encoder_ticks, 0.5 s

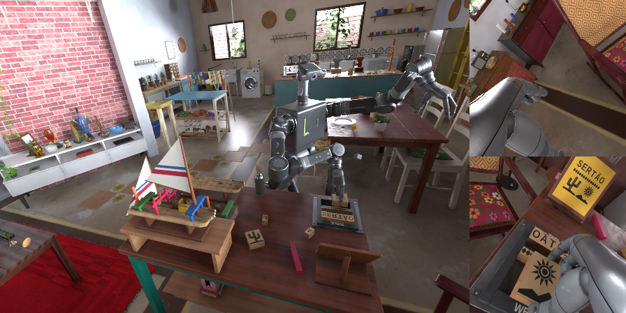R joints 65 46 -75 123 37 -113 121, 429 -224 1008, 11 6 -99, 59 -81 2, 47, tips 15 5 125, 15 89 126, 6 45 63, -10 43 56, -22 41 51. L joints 97 27 -46 74 55 -108 31, 568 207 1343, 0 0 -100, -100 0 0, 96, tips 15 12 123, 21 -106 124, 4 -106 125, -13 -107 122, -28 -104 102. Torso joints 385. Base. Camera 891 -1081 1710, -76 47 -45, 56 82 -10
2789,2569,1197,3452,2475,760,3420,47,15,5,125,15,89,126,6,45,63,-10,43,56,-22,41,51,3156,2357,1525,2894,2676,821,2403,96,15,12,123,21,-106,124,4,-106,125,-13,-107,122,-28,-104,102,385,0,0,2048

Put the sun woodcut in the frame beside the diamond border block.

2799,2589,1163,3437,2508,814,3433,32,15,15,125,16,78,126,6,45,63,-10,43,56,-21,41,51,3154,2358,1525,2896,2676,822,2404,96,15,12,123,21,-106,124,4,-106,125,-13,-107,122,-28,-104,102,387,0,0,2048
